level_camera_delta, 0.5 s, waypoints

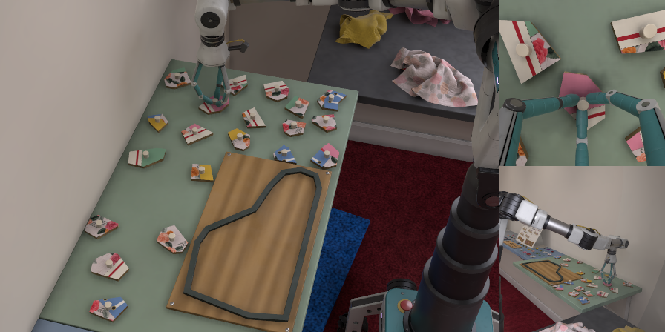R -85 1399 1541, 0 100 0, -32 0 -95, 9, tips 0 -10 199, 11 6 199, -9 6 199. Base. Camera 1420, 0 73 68, 100 -1 0

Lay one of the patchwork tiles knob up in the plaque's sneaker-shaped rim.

R513454480500482500491t500505498i493496498m507495497
